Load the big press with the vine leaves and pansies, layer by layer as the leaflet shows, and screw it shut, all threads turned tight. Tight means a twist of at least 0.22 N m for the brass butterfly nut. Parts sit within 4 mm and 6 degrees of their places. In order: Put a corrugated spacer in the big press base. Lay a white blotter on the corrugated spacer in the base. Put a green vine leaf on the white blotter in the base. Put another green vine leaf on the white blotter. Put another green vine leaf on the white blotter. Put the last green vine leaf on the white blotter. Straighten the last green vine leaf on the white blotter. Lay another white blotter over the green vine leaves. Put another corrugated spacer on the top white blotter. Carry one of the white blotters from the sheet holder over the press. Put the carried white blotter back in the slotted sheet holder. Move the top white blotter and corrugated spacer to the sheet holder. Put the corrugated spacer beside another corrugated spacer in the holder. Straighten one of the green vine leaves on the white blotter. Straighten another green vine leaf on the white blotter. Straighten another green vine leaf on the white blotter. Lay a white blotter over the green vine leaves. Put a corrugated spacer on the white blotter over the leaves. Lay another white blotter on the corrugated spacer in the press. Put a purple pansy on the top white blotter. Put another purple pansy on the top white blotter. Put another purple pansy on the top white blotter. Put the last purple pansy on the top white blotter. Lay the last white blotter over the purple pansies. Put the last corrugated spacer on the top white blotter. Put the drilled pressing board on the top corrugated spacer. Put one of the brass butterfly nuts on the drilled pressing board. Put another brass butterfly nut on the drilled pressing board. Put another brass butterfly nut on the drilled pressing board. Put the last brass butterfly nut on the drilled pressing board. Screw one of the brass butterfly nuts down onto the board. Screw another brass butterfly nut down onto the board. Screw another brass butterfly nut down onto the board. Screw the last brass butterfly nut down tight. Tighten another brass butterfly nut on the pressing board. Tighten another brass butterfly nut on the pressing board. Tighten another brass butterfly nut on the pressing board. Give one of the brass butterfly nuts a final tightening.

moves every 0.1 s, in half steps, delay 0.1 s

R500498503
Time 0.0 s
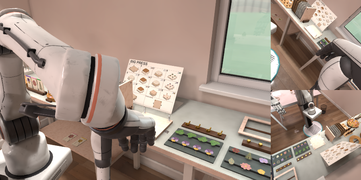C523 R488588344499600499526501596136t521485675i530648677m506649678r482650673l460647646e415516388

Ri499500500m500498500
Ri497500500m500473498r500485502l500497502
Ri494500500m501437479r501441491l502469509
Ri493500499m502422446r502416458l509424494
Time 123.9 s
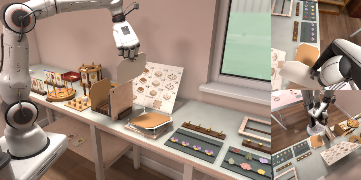C523 R495569518501585552540547422000t521558676i524576678m509563589r486560580l469559573e394511448

R554568408548554510500
R528582422548552510500
R502598435548552510500
R482614443548554510500
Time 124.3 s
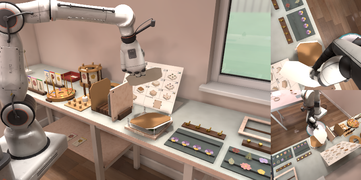C523 R506580503516565574510574433000t521558676i524576678m509563589r486560580l469559573e390510441

R472618452545552510500
R470616457544548511500
R473610462536542510500
R477612470529534508500
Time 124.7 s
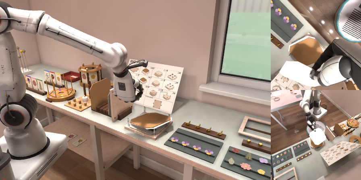C523 R503606491544536582482593469000t521558676i524576678m509563589r486560580l469559573e383510438

R482612478520524506500
R491612487510514505500
R495594494503506503500
R496574498
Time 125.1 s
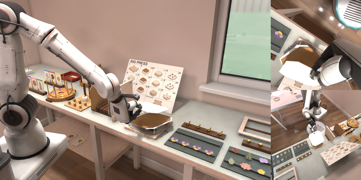C523 R501626487554527580476596485000t521558676i524576678m509563589r486560580l469559573e391510438

R496546498499502501500
R497520500
hold
hold
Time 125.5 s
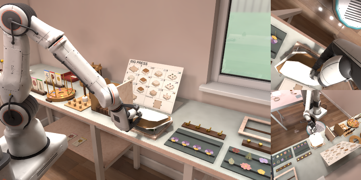C523 R501637487555527579475596485000t521558676i524576678m509563589r486560580l469559573e399512439

hold
R499500501
R497500503
R497500503
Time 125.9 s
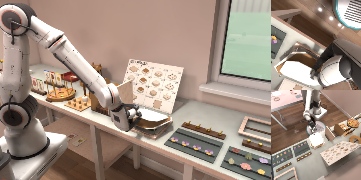C523 R501637487555527579474595485000t521558676i524576678m509563589r486560580l469559573e399512439

hold
hold
R505514509501498499500
R512528516503496497500
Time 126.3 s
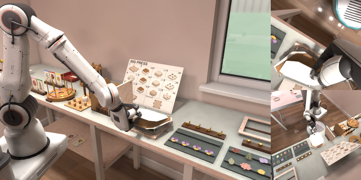C523 R501637488555527579475596485000t521558676i524576678m509563589r486560580l469559573e399512439

R512532516
R505526509
R499526501
R496528496
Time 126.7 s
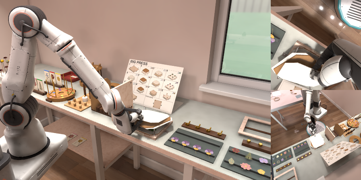C523 R503643491554526580476596486000t521558676i524576678m509563589r486560580l469559573e407514440

R495528494t503511497m500501500
R495528494
R496524496i501493497
Rt503515495i501494497
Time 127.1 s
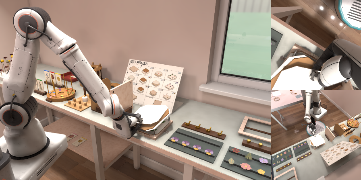C523 R502648490554525580476596486000t519553677i524571676m509564589r486560580l469559573e411515440

hold
hold
hold
hold
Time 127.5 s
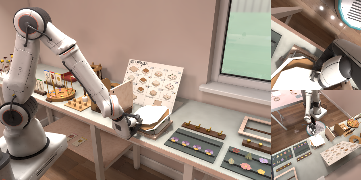C523 R502649489554525580476596486000t519553677i524570676m509564589r486560580l469559573e411515440

hold
hold
hold
hold
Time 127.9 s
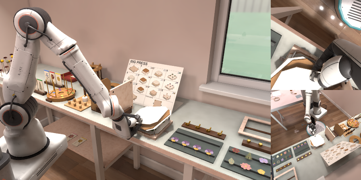C523 R502649489554525580476596486000t519553677i524570676m509564589r486560580l469559573e411515440

hold
hold
hold
hold
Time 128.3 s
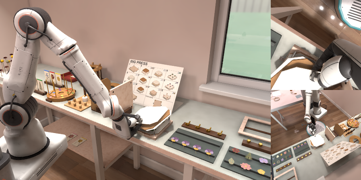C523 R502649489554525580476596486000t519553677i524570676m509564589r486560580l469559573e411515440

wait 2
R501504501500500500500
R501500501501500499500
R501496501504500499500
R501492501504500499500
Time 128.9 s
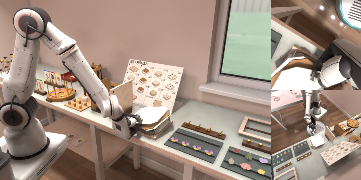C523 R502648489554525580477596486000t519554677i524572676m509564589r486560580l469559573e411515440

R501490501503500497500t504513496
R501486501504500496500
R500482500509500495500
R500478500510500493500
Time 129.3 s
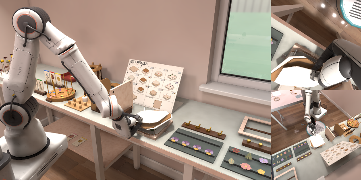C523 R502646489555521581478597489000t519556676i524573676m509564589r486560580l469559573e410515440

R499476499512500489500t503512497i502491497
R499472499513500488500
R499468499513500491500
R499464499510500493500
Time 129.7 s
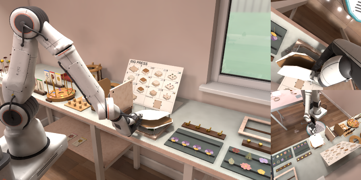C523 R502641489556511582485599498000t520556677i525573677m509564589r486560580l469559573e409514438

R497448497
R495434494
R495426494501498499500
R495426494
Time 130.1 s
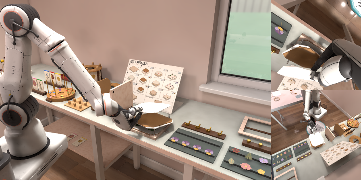C523 R502630488556506582487599502000t520556677i525573677m509564589r486560580l469559573e400512437

R496434496
R497450497
R499472499
hold
